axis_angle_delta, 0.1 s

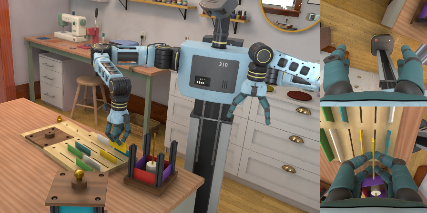R 420 -298 101, 0 0 -100, -91 41 0, 0, tips 19 -7 130, 19 6 131, -19 6 130, -19 -7 130. L 369 168 278, 0 0 -100, 0 -100 0, 112, tips 19 66 131, 19 -66 131, -19 -66 131, -19 66 131. Base. Camera 1513 147 712, -90 -24 -36, -28 96 8

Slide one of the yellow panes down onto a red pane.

right position: 2.8 3.6 4.5; rotation: 0.01 -0.02 1.00 3.1; thumb: 0.0 1.9 -1.1; index: 0.0 -2.9 -2.0; middle: 0.0 -2.8 -1.9; ring: 0.0 2.7 -1.8
left position: 0.0 0.0 0.0
base: 0.0 0.0 0.0
